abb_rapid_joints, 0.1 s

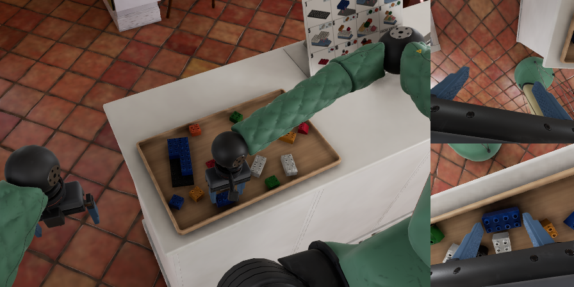R joints 82 11 -105 116 75 -78 -78, 495 174 39, -1 1 -100, -10 100 1, 69. L joints -53 70 61 137 86 -103 30, 406 559 230, 0 0 -100, 0 -100 0, 110. Torso joints 812. Base. Camera -48 360 1033, 58 -16 -80, -26 -97 1
T_ROB_R: MoveAbsJ [82.2,10.8,-105.2,115.8,75.4,-78.1,-78.1], vmax, fine, tool0;
T_ROB_R: g_MoveTo 69.4;
T_ROB_L: MoveAbsJ [-53.4,69.9,61.4,137.1,86.1,-102.9,29.6], vmax, fine, tool0;
T_ROB_L: g_MoveTo 110.0;
Set_torso [811.6];
Set_base [0.0,0.0,0.0];

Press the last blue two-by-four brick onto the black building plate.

T_ROB_R: MoveAbsJ [82.2,10.8,-105.2,115.8,75.5,-78.1,-78.1], vmax, fine, tool0;
T_ROB_R: g_MoveTo 46.4;
